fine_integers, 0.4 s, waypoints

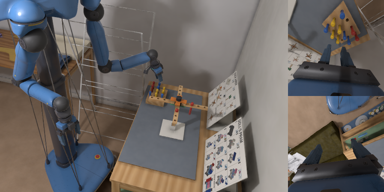R 225 -236 973, 14 -2 -99, 14 99 0, 94. L 411 506 999, 21 28 -94, -80 59 0, 33. Base. Camera 927 -877 2004, -32 71 -63, 88 46 7
22462,-23587,97292,2123,29964,-161,9400,41127,50578,99944,-12661,25100,2257,3251,0,0,0

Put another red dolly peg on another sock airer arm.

22478,-23586,97283,2123,29965,-165,9400,35097,54414,92834,-13762,24438,2649,3251,-4,7,1
